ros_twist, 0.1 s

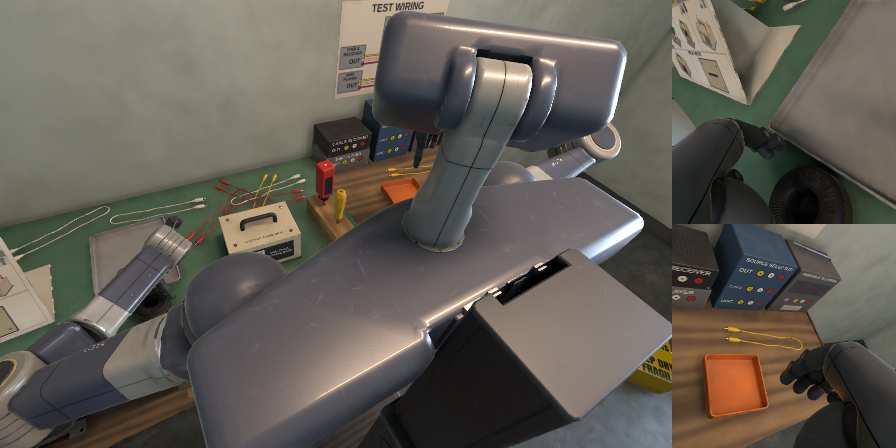R 385 -343 304, 1 -1 -100, 67 -74 1, 79, tips 15 0 125, 21 94 126, 4 94 126, -13 94 121, -27 93 108. L 437 382 57, -1 0 -100, -46 -89 0, 96, tips 15 11 123, 24 -105 125, 6 -105 125, -10 -40 66, -21 -39 59. Base. Camera -118 230 789, 57 -38 -73, -48 -87 8

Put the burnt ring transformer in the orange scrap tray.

right_twist: {linear: {x: 0.000, y: 0.000, z: 0.000}, angular: {x: 0.00, y: 0.00, z: 0.00}}
right_gripper: {position: 0.079}
right_thumb: {thumb_x: 0.000, thumb_y: 0.000, thumb_z: 0.000}
right_index: {index_x: 0.000, index_y: 0.000, index_z: 0.000}
right_middle: {middle_x: 0.000, middle_y: 0.000, middle_z: 0.000}
right_ring: {ring_x: 0.000, ring_y: 0.000, ring_z: 0.000}
right_little: {little_x: 0.000, little_y: 0.000, little_z: 0.000}
left_twist: {linear: {x: 0.002, y: -0.005, z: -0.096}, angular: {x: 0.00, y: 0.00, z: 0.00}}
left_gripper: {position: 0.096}
left_thumb: {thumb_x: 0.000, thumb_y: 0.000, thumb_z: 0.000}
left_index: {index_x: 0.000, index_y: 0.000, index_z: 0.000}
left_middle: {middle_x: 0.000, middle_y: 0.000, middle_z: 0.000}
left_ring: {ring_x: 0.000, ring_y: 0.000, ring_z: 0.000}
left_little: {little_x: 0.000, little_y: 0.000, little_z: 0.000}
cmd_vel: {linear: {x: 0.000, y: 0.000}, angular: {z: 0.00}}
